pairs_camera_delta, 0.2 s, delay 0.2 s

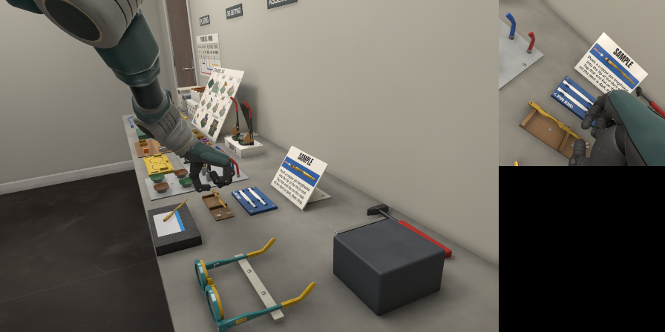R -81 59 802, 7 93 35, 91 -21 36, 7, tips 17 31 106, 18 62 108, 6 44 74, -10 40 66, -21 39 60. Base. Camera 382, -7 -93 -35

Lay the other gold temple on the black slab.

position x=+6 y=+0 z=+4 rotation rx=-0.1 ry=+2.8 rz=+1.0 grip=+1 thumb thumb_x=+0 thumb_y=+0 thumb_z=+0 index index_x=+0 index_y=+1 index_z=+0 middle middle_x=+0 middle_y=+1 middle_z=+0 ring ring_x=+0 ring_y=+0 ring_z=+0 little little_x=+0 little_y=+0 little_z=+0 | base forward=+0 left=+0 turn_left=+0.0
